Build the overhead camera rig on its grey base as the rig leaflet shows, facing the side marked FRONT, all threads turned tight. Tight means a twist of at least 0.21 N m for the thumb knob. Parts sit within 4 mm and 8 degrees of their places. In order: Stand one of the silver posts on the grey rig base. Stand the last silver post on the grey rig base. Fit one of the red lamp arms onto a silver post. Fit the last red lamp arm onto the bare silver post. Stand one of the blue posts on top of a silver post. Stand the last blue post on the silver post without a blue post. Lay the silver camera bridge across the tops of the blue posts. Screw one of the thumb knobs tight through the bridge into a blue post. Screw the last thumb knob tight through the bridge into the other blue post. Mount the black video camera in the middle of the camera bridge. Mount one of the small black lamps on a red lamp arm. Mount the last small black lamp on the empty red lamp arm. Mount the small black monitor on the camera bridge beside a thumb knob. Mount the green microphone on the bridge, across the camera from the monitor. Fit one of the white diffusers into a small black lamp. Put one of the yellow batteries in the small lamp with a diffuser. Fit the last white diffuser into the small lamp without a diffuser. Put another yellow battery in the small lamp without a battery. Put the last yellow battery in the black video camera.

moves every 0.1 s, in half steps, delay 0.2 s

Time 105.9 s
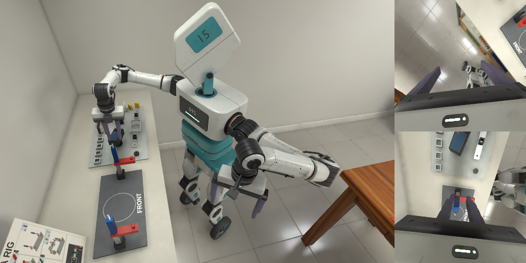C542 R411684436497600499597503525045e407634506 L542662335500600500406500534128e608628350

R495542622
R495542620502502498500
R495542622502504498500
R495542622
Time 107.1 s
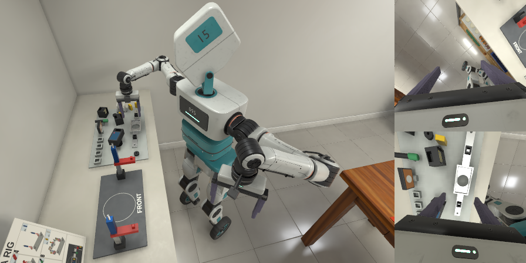C542 R407711516500600499598501519090e453647573 L542662335500600500406500534128e608628350

R498520520
R499514506e504506500
R500510500
R500506500
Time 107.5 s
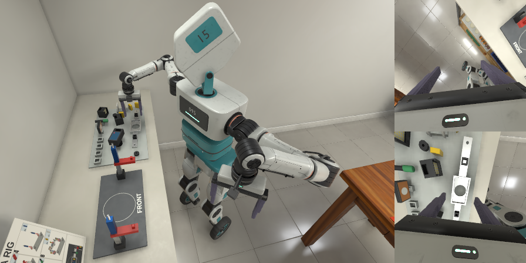C542 R407717524500600500598500518090e461646576 L542662335500600500406500534128e608628350

R500504500
hold
hold
hold
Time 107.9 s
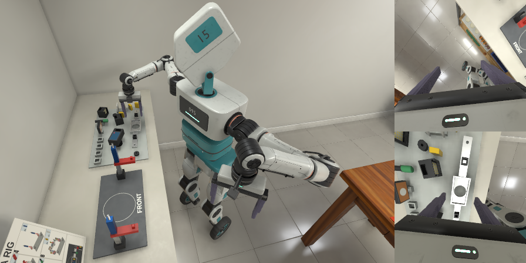C542 R407718524500600500598500518090e461647576 L542662335500600500406500534128e608628350

R500518498
R500536498
R500546500
R500552500
R500556498e488504497 Le500500500
